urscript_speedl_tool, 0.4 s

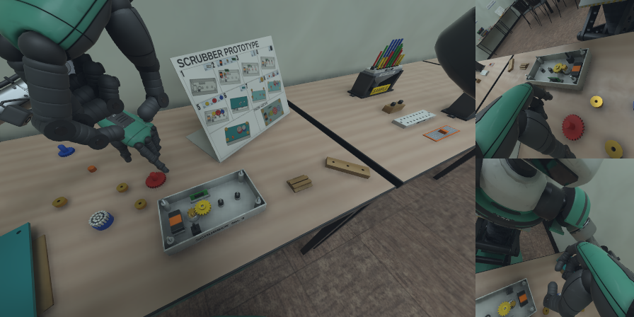R -106 98 134, 0 100 -1, -41 -1 -91, 10, tips 18 29 106, 17 65 108, 6 43 74, -10 40 66, -22 39 60. L -233 299 271, 0 100 0, -95 0 32, 71, tips 15 12 123, 15 -104 124, 6 -44 74, -10 -40 66, -21 -39 59. Base. Head 0 26. Camera 372, 0 72 70, 100 0 0

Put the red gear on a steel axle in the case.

speedl(in_tool([0.000, 0.000, 0.000, 0.00, 0.00, 0.00]), a=5) # right
rq_move(229) # right
set_thumb([0.000, 0.000, 0.000]) # right
set_index([0.000, 0.000, 0.000]) # right
set_middle([0.000, 0.000, 0.000]) # right
set_ring([0.000, 0.000, 0.000]) # right
set_little([0.000, 0.000, 0.000]) # right
speedl(in_tool([0.001, 0.000, 0.025, 0.00, 0.00, 0.00]), a=5) # left
rq_move(124) # left
set_thumb([0.000, -0.040, 0.003]) # left
set_index([0.000, 0.040, 0.004]) # left
set_middle([0.000, 0.000, 0.000]) # left
set_ring([0.000, 0.000, 0.000]) # left
set_little([0.000, 0.000, 0.000]) # left
set_base([0.000, 0.000, 0.000])
set_head([0.00, 0.00])
